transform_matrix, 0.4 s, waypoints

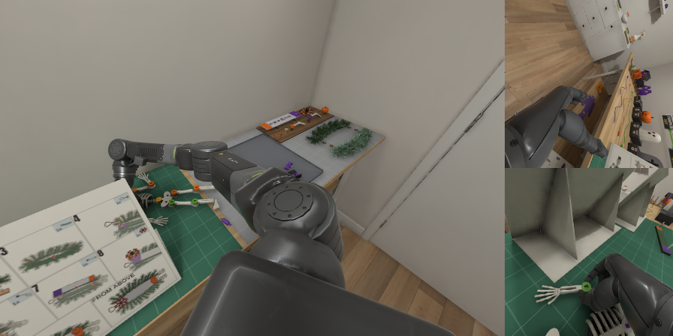R 497 -267 22, -38 6 -92, 15 99 1, 10, tips 16 28 124, 16 61 126, 7 45 63, -10 43 56, -22 42 51. L 404 609 102, 100 0 -6, 3 -82 57, 96, tips 15 12 123, 21 -106 124, 4 -106 125, -13 -107 122, -28 -104 102. Base. Head -69 41. Camera 32 -78 555, 25 -70 -66, -93 -36 2
right matrix: -0.913 0.146 -0.380 0.497 0.131 0.989 0.064 -0.267 0.386 0.009 -0.923 0.022; gripper: 0.010; thumb: 0.016 0.028 0.124; index: 0.016 0.061 0.126; middle: 0.007 0.045 0.063; ring: -0.010 0.043 0.056; little: -0.022 0.042 0.051
left matrix: 0.047 0.034 0.998 0.404 0.568 -0.823 0.001 0.609 0.822 0.567 -0.057 0.102; gripper: 0.096; thumb: 0.015 0.012 0.123; index: 0.021 -0.106 0.124; middle: 0.004 -0.106 0.125; ring: -0.013 -0.107 0.122; little: -0.028 -0.104 0.102
base: 0.000 0.000 0.000
head: -1.208 0.718

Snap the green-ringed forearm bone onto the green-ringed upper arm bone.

right matrix: -0.908 0.180 -0.378 0.495 0.163 0.984 0.076 -0.273 0.386 0.007 -0.923 0.048; gripper: 0.023; thumb: 0.016 0.017 0.124; index: 0.015 0.075 0.125; middle: 0.007 0.044 0.068; ring: -0.010 0.042 0.058; little: -0.022 0.040 0.055
left matrix: 0.046 0.033 0.998 0.405 0.567 -0.824 0.001 0.609 0.822 0.566 -0.057 0.102
